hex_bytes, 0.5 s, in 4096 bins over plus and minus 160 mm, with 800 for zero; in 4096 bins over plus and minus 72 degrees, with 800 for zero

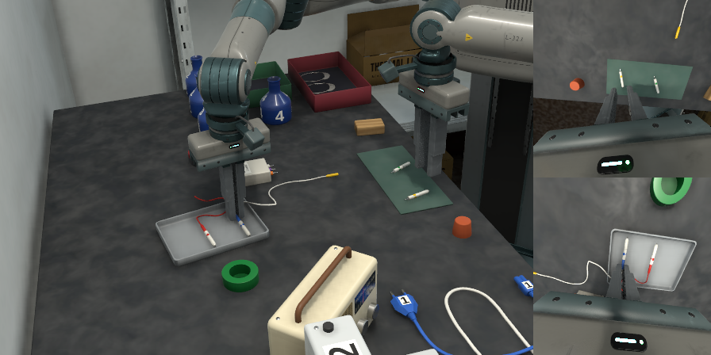R -104 669 989, -3 100 7, -92 0 -39, 4. L 244 622 1031, 0 100 0, -45 0 89, 24. Camera 1488, -4 52 85, 100 7 0

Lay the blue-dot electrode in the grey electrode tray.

7FC7FA7F6800800800DF783480B8C3800800800D04
